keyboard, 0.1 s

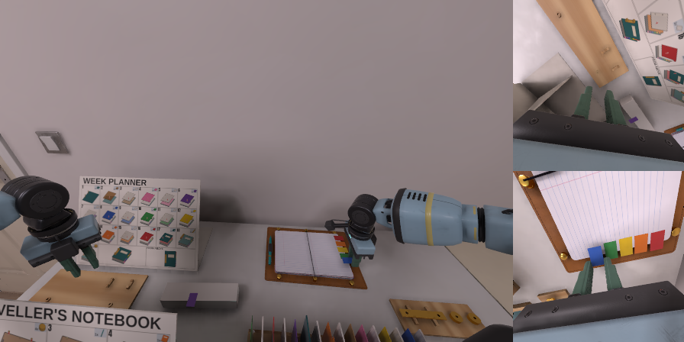R 320 559 403, 10 100 -1, 9 0 100, 21. L -411 422 284, 0 100 0, 77 0 63, 24. Base. Camera 597, 0 49 87, 100 0 0

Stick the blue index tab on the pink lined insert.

R> x2
